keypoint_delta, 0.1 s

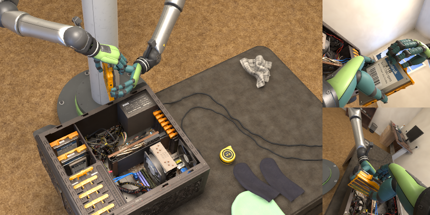R -112 1318 1088, 0 100 0, 96 0 28, 50, tips 15 15 124, 21 79 125, 4 80 125, -12 80 122, -28 82 109. L -110 1390 1095, -95 -17 -28, -28 0 96, 96, tips 14 14 122, 20 -103 125, 3 -103 125, -13 -104 122, -29 -101 104. Camera 2211, 4 82 57, 100 -5 0

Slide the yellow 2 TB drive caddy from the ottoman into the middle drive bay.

R499500503505500501493500498t500505500i500495500m500495500r500495500l500495500 L500499500502500492497500508t503442500i500537503m500517501r500509501l501502501
